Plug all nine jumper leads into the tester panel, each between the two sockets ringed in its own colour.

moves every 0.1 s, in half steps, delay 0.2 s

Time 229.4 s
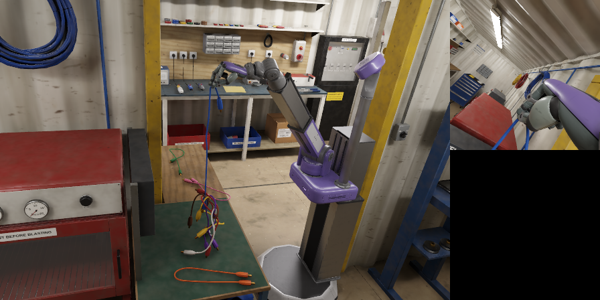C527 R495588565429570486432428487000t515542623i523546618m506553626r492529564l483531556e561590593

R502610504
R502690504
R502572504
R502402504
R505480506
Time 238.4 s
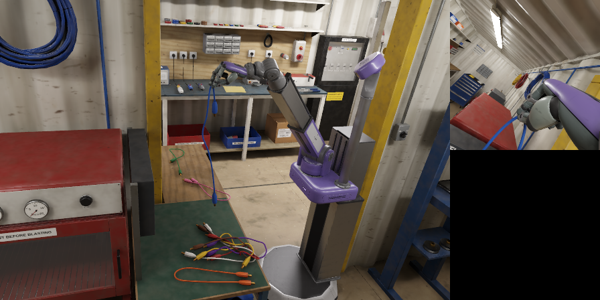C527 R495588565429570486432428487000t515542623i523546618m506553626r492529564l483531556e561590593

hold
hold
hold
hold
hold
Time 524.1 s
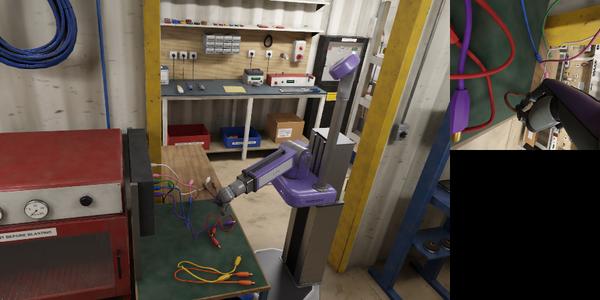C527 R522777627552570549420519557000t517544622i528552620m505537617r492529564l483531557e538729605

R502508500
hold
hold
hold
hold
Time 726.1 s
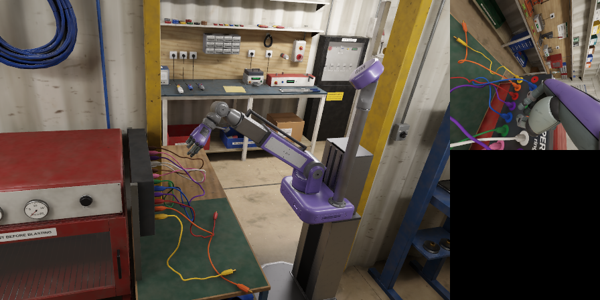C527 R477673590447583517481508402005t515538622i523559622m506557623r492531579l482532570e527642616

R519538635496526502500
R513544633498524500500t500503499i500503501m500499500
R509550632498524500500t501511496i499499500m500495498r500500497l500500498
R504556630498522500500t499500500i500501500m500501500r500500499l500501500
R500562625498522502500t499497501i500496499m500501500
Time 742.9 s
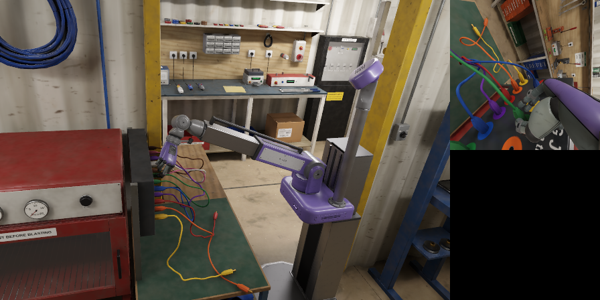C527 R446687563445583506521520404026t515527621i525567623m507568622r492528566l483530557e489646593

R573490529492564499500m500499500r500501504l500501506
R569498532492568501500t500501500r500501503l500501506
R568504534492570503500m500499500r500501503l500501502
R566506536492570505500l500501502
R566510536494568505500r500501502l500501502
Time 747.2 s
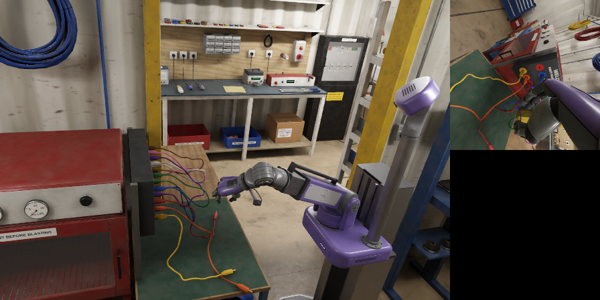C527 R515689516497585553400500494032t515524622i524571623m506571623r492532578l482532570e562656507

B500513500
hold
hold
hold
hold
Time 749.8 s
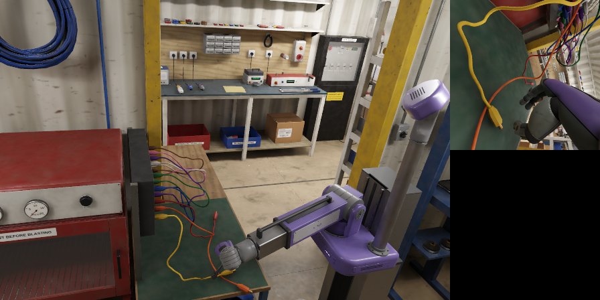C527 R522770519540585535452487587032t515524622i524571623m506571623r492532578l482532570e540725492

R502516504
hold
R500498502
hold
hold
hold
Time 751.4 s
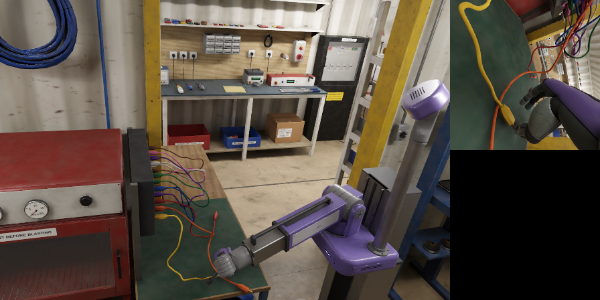C527 R522776519542585533455487589032t515524622i524571623m506571623r492532578l482532570e538731492

R498530502498502502500
R498528502
R500522502
R502518502
hold
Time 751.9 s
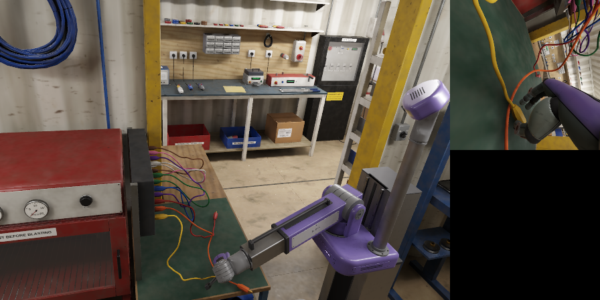C527 R521783519541585533456487589032t515524622i524571623m506571623r492532578l482532570e537737492

hold
Rt502500501i500498500m500498500
Rt502504501i500495500m500495500
Rm500495500
Rt502505500i500495500m500495500
R500502504t502505500i500495500m500495500
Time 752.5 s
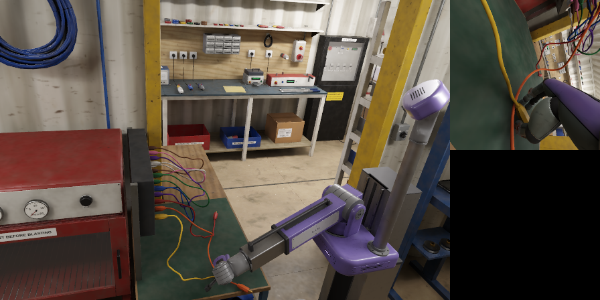C527 R522785519541585532456487589026t513526622i524568623m506568623r492532578l482532570e537738492

Rt502506500i500495500m500495500
Ri500494499m500500499
Rt502502500i499499500m500498500
Rt503513496i498494499m499493498r500499498l501500499
Rt505523490i498489497m499487495r500499496l501499496
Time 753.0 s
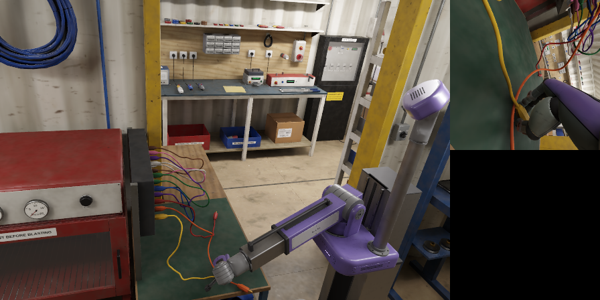C527 R521785519541585532456487589018t513530623i524563623m506564623r492532578l482532570e537738492

Rt506530485i498484495m499484492l502499496
Rt506529486r500499496l502499496
Ri497484495m499483492r500499496l502500496
Rr500499496l501499496
Rr500499496l501499496
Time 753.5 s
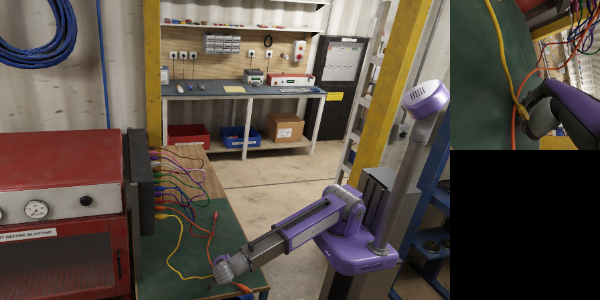C527 R522785519541585533456487589015t513532621i524562623m506563623r492530574l483531566e537738492

Rm500484493r500499496l500499496
hold
Rt505528487r500499496l500500498
Rr500499496l501501498
hold
R502494502t504528487r500500496l500501498
R500482502500498500500
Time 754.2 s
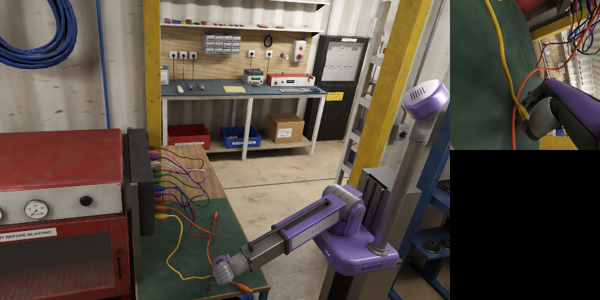C527 R521785519541585533456487589015t513533621i523563623m505563623r492528567l484530558e537738492

R498460504500496500500t503525489i498485496m500485494
R497434506500492500500t503520492i499488497m501488495r500500497
R491412511500480498500
R482396518498466498500t502520492
R474392523498454498500t503524490i498487496m499486494
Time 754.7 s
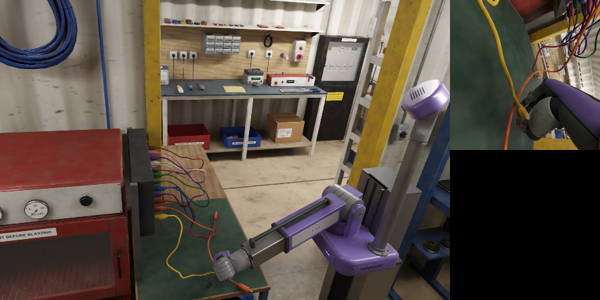C527 R521776519540585534452487587015t513532622i524562623m506563623r492528564l483531556e539728493

R471394529498444498500t503527488i497486496m498485493
R467402531498438496500t505529487i497485496m498483493
R467408531498436496500
R465412532500436498500
R465414533500434498500
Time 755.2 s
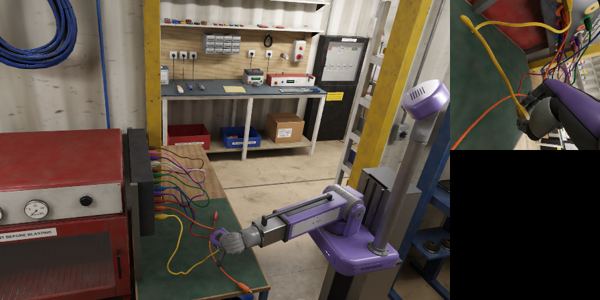C527 R513750526524585547419491558015t512532622i523561623m505562623r492528564l483531556e548706503

R463416534500432498500
R463418536500434498500
R461420536500434498500
R461420536500432496500
R461422534500432496500
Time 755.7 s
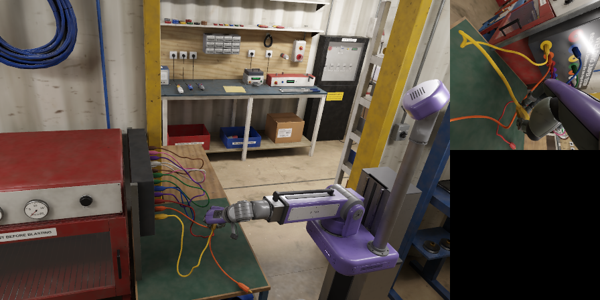C527 R502729534498585553400495505015t512531622i523561623m505562623r492528564l483531556e554688521

R459424534500432498500
R457426534502432498500
R455428536502432498500
R453432535502434498500
R449434533502432498500
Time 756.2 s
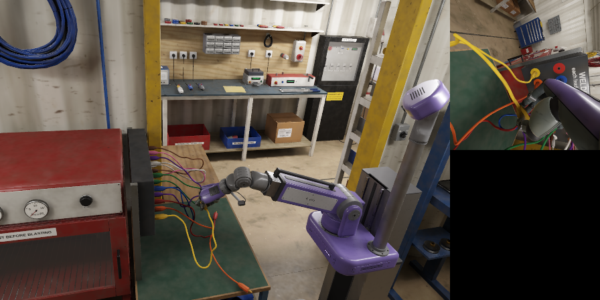C527 R491709542472585545414499448015t512531622i523561623m505562623r492528564l483531556e550672543

R447440531502432498500
R443444530502432498500
R438450528502432498500
R432456525504430498500
R428466523504430500500
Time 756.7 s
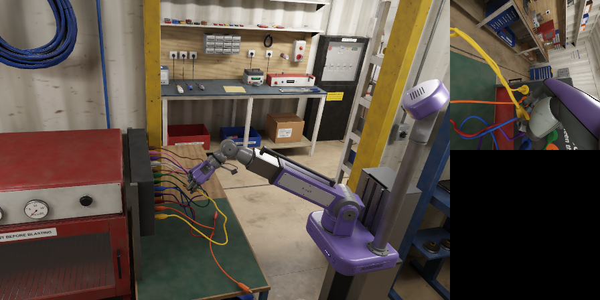C527 R477694548453585524458502409015t512531622i523561623m505562623r492528564l483531556e530657564

R424474519504432500500
R425488515504438500500
R431504511504448500500
R446516505502464500500
R468520501502482500500
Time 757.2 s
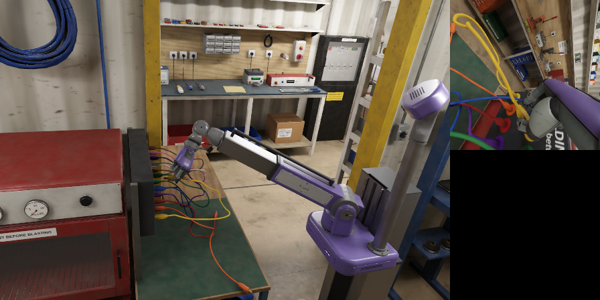C527 R458688552447585497515506401015t512531622i523561623m505562623r492528564l483531556e498651578

R486516499
R498508498500498500500t504522491i499491497m500488494
Rt504522492
hold
hold
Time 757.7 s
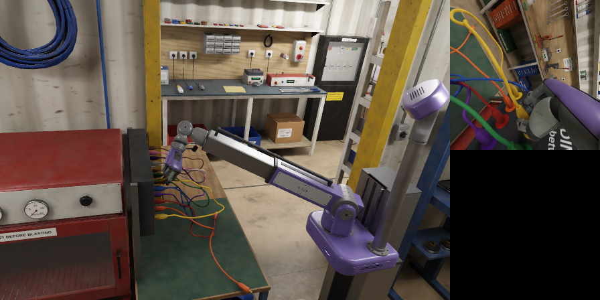C527 R451692552448585491527507404015t512531622i524561623m505562623r492528564l483531556e490653579

hold
hold
R504496500
hold
hold
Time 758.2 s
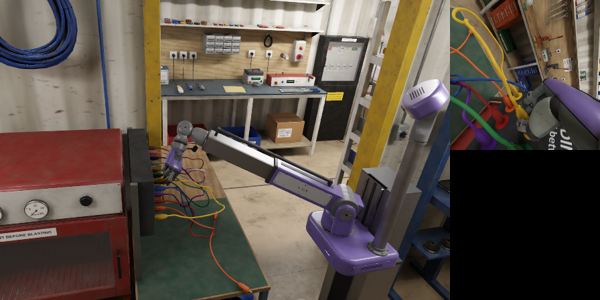C527 R452692552448585491527507404015t512531622i524560622m505561623r492528564l483531556e491653579

hold
R496496498502498496500
R489496495503496492500
R485496495501496494500
R486498497
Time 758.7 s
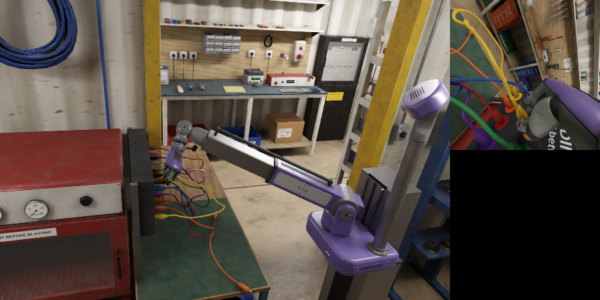C527 R451691551451587492529507404015t512531622i524560622m505561623r492528564l483531556e488652578

R488498497
R492498497
R494498499t504524491m500489496
R494498499t503525490
R494498499t504528488i497489497m500488495
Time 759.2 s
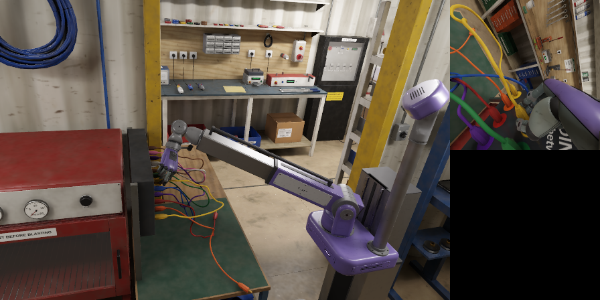C527 R448692551452587491530507405015t513530622i524560622m506561622r492528564l483531556e484652577

Rt504530486i497487496m500486493
Rt504531486m499485493
Ri498486496
Rt503530486
hold
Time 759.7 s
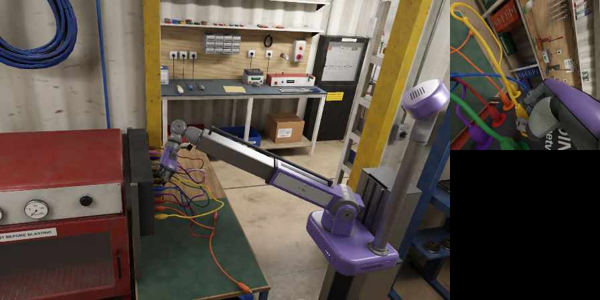C527 R447691550452587491530507405015t514532622i524562623m506562623r492528564l483531556e484652577

Rt504536481i496481494m500481490r499501499l501500501
R494500501t507544473i495476491m499476487
R490500499t507545471m498476486
R488500499m495477487
R490502497r500500499
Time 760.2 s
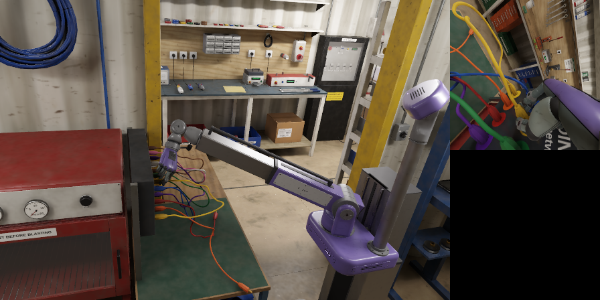C527 R446691550452587491530507405014t514532622i528560622m508561623r492529564l483531556e483652577

R490502497m497475486
R488502497
R486502497
R484504496t508545471i490477491
R482504496
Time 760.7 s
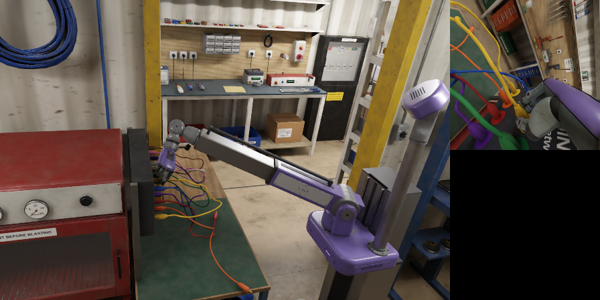C527 R445691550452587491530507405013t514532622i529559622m508562623r492529564l483531556e481652577

R480506496i491478491m497475486
R480506496
hold
Rt508544471i499473490
hold
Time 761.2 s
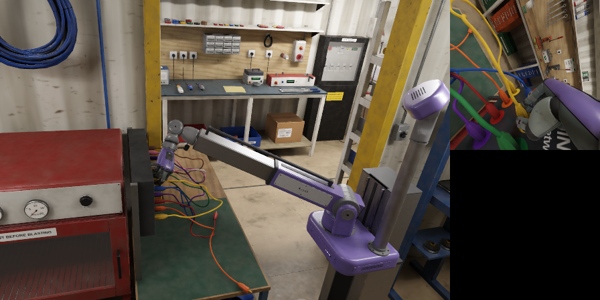C527 R444691550452587491530507405014t514533622i518563623m506562623r492529564l483531556e480652577

hold
hold
hold
hold
hold
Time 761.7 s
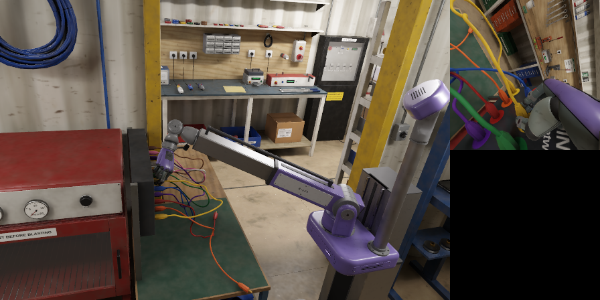C527 R444691550452587491530507405014t516533621i522563623m506562623r492529564l483531556e480652577

hold
R492504501
R498502502
R502500502
R506500501t505536480i498479493m499481490
Rt502513495i500493498m500493497r500500499l500500501
Rt501500500i501500500m500501500r500500501l501500500
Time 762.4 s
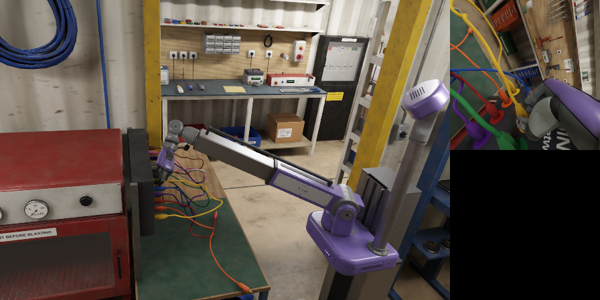C527 R444691550452587491530507405015t514533622i521563623m507562623r492529564l483531556e481652577

R504498502t501500500i501501500r499500500l501500500
Rt501500500i500501500m499501500r500500499l501500500
R502498502t501500499i500501500m500501500r500500499l499500500
Rt501499499i499503500m500503500l499500500
Rt501494499i500507500m500507500r500500503l500499504
Rt501492500i501508500m500509500r500499506l500500505
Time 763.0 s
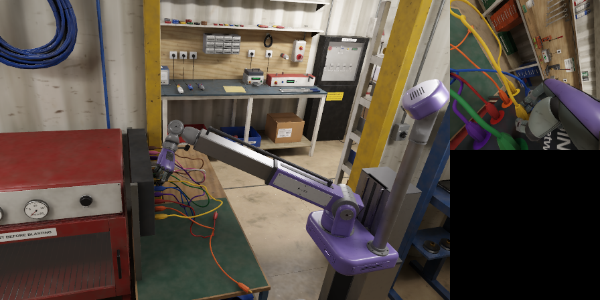C527 R444692550452587491530507405020t515530622i522565623m506565623r492529564l483531556e481652577

Rt500495501i502505500m500505500r499501509l500500506
Ri501500500m500501500r499502507l500501509
R506492499i501498500r499503507l500501509
R512482501t500501500r500502505l500501508
R528468499500502500500t500505500i500497500m500497500l500501505
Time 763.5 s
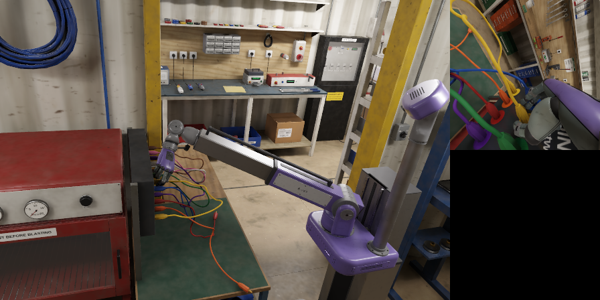C527 R445692550452587491530507405033t515523622i523572623m506572623r492530573l482531564e481652577

R548450495498508500500t500506500i500495500m500495500r500500501
R570448479494518501500i500495500m500495500
R589456461492528501500t500505500i500494500m500495500
R599478442490536501500t500504500i500495500m500495500
R602496430488542499500t500504500i500494499m500495500
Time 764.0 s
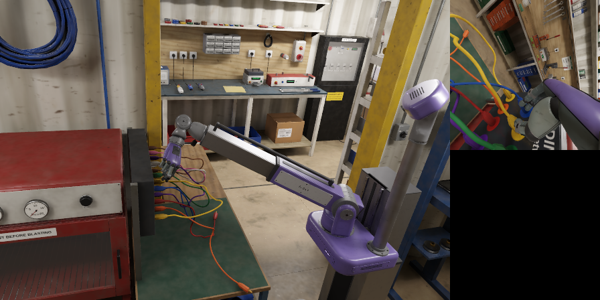C527 R455682547451587493521504402022t515529622i524566623m506567623r491531578l482532570e498644573

R601512424487540495500t500505500i500495499m500495500
R601524420489536491500t499505500i500496499m500495500
R597536420491530487500i500499500m500495500
R591546423492526483500t500504500
R587556425492520479500
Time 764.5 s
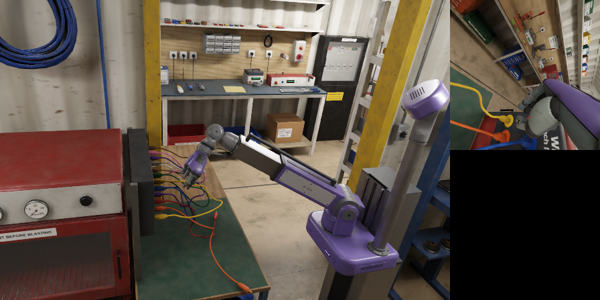C527 R481684529453589502487496401008t515536622i524559622m506559623r491531578l482532570e529651554

R583564428492514477500t500502500i500498500
R581572428492512475500t501506498m500497499r500500499l500501500
R576576430489510473500t500501500m500500499
R570580435489508473500t500499500i500499500m500501500
R569588439489506471500l500500501
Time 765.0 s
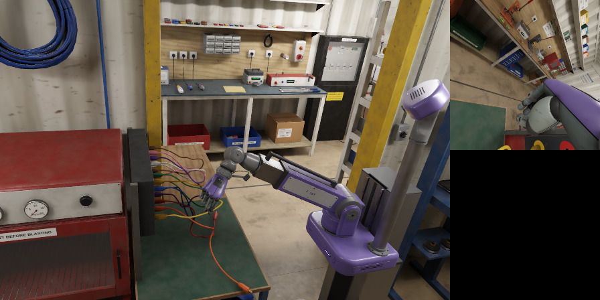C527 R503700510472596502471493405001t516541621i524557622m506555623r491531578l482532570e546665539

R563594446489504469500m500501501
R558600450489504467500
R550608459487506467500
R543614470485508467500
R535618487483510466500
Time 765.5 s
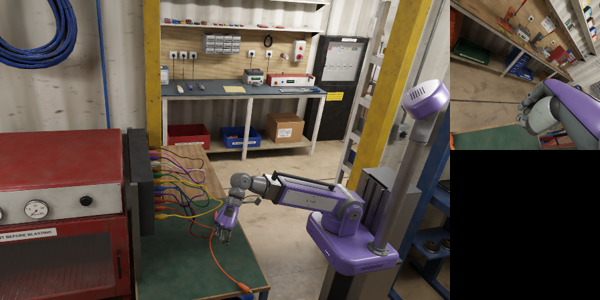C527 R520725494498600494464493407003t515538622i524557622m506557623r491531578l481532570e551685531

R525620506481512466500
R516622525481514468500
R510620541479518472500
R507610550482518478500
R505592554487516485500
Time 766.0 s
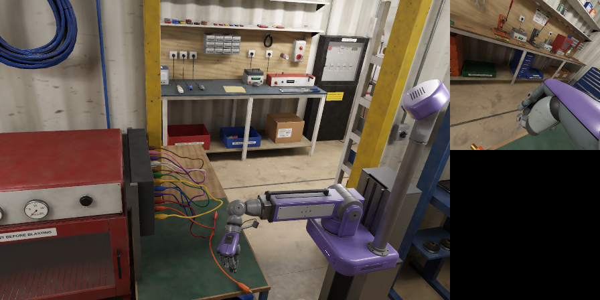C527 R528756493525594477452491413003t515538622i524557622m506557623r491531578l481532570e550714538

R502568546491510491500t500497500i500503501m500503500
R501542534t500493500i500507501m500507500
R502522520t500490500i500510501m500510500
R501508510t500489500i500511501m500511500
Rt500491500i500508500
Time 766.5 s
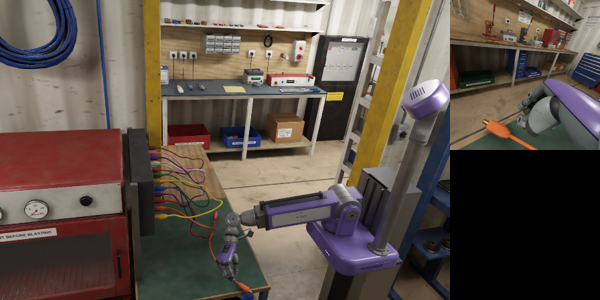C527 R529774504532588465443488419011t515534622i524561623m506561623r491531578l481532570e550730548

Rt500495500
hold
hold
hold
hold
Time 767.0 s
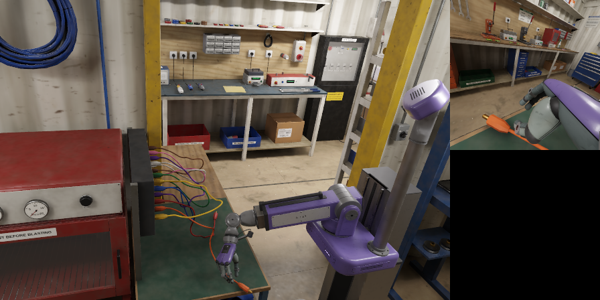C527 R529775504532588466443489419031t515524622i524571623m507570623r491531578l481532570e550730548

hold
hold
B496501500
B487503500
R502498502 B478504500
R504496502 B478504500
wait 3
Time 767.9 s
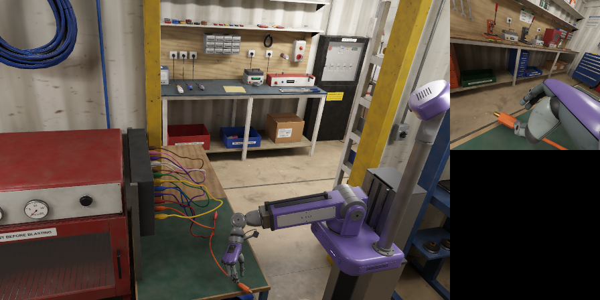C527 R537775505531589466443489419031t515524622i524571623m506570623r491531578l481532570e558730549

hold
hold
hold
hold
R502500500
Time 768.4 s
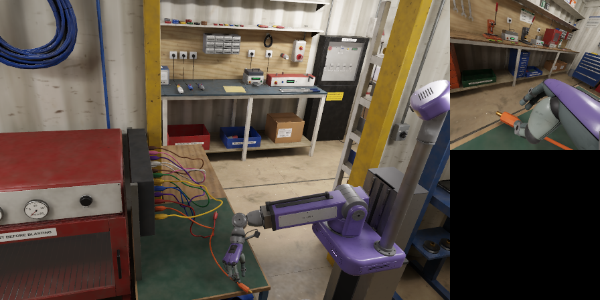C527 R536775505532588466443489419031t515524622i524571623m506570623r491531578l481532570e558730549

R506508497
R512516495
R514524495
R512528495
R510530495
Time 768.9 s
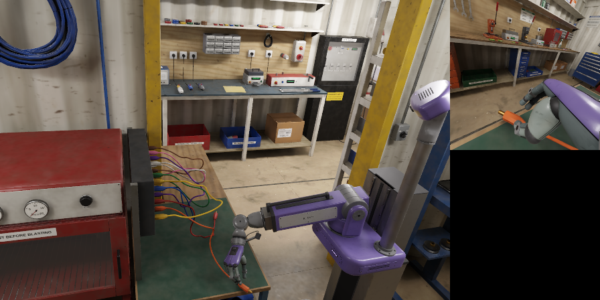C527 R538778504532588466443489419031t515524622i524571623m506570623r491531578l481532570e559732548

R506528497
R502522500
R502516502
hold
R500504500
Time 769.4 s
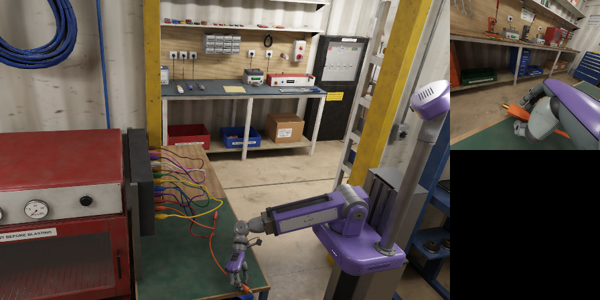C527 R539785503532588466443489419031t515525622i524571623m506570623r491531578l481532570e560738547

Rt499501500i500499500m500497499
Rt499504500i500496500m500494499
R502502500498500500500m500494500
Ri500496500
Rt499503500i500495500m500496500
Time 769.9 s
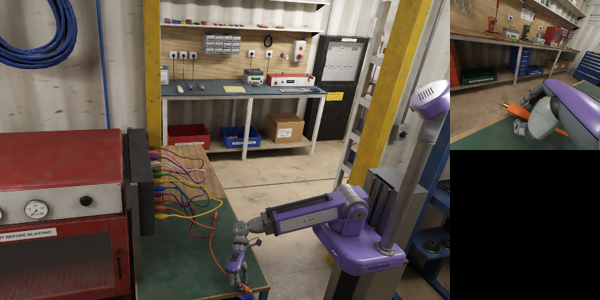C527 R539785503532588466443489419024t516527622i524568623m506566623r491531578l481532570e560738547

Rt499503500m500495500
Ri500495500m500495500
Rt499499500i500499500m500494500
Rt499505498i499496499m499497498l501500500
Rt501517494i499491498m499492496r500499497l501500497
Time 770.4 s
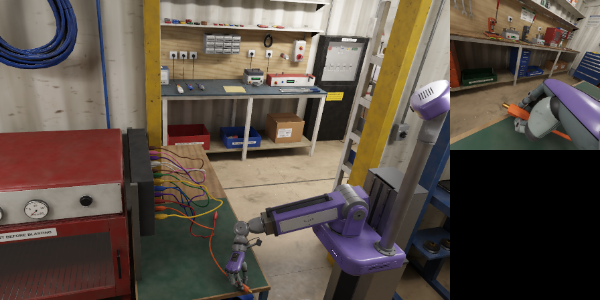C527 R539785503531588465443488419019t516529622i524563623m507562624r491531578l481532570e560738547

Rt502527489i498486496m499487493r500499496l502499496
Rt503529488i498485496m499485493r500499496
Rt503527488i497484495r500499496l502500496
Rm498485493r500499496l502500496
Rr500499496
Rr500499496l501499496
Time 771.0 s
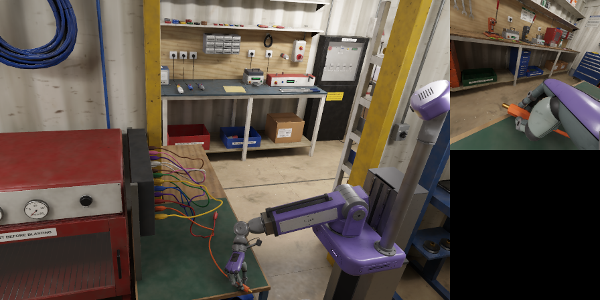C527 R539785503532588465443488419015t516532621i524562623m507562623r492530574l483531565e560738548

hold
Rr500499496l500499496
Rr500499496l500500497
hold
Rr500500496l500501498
hold
R500496502
